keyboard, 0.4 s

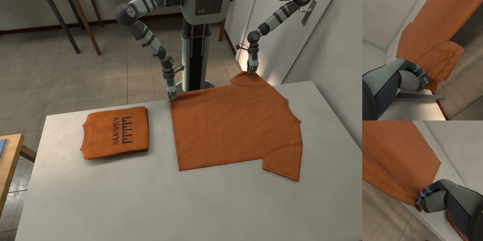R -58 890 736, 1 100 0, 15 0 -99, 0, tips 14 36 102, 18 48 105, 4 48 105, -11 43 102. L 415 887 932, -1 100 1, -17 -1 99, 0, tips 14 -37 103, 18 -50 105, 4 -46 104, -10 -43 103. Base. Camera 1701, -1 84 54, 100 2 0

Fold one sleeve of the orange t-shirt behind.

R> a2 f1 w11 L> a2 w12
